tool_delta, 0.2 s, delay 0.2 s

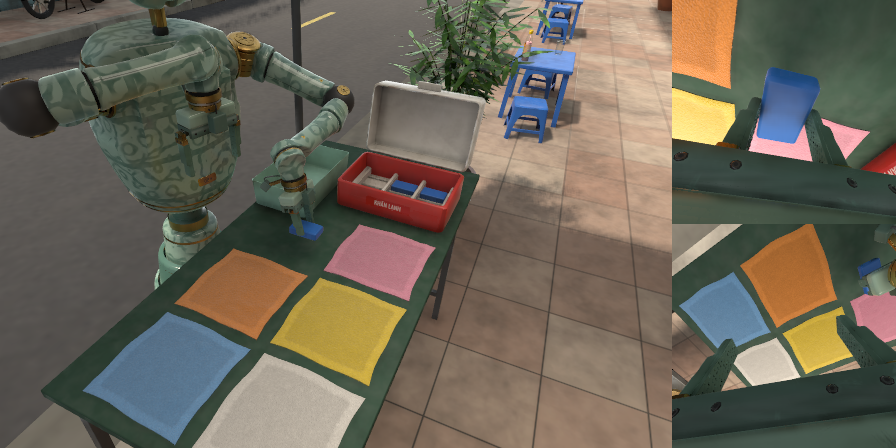R -252 462 863, 0 100 0, 65 0 76, 110. L -72 753 1029, 20 98 -9, 42 0 91, 50. Base. Camera 854, 1 59 81, 100 -2 0

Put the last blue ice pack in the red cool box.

R500500500 L482554454500501500494 B500500500
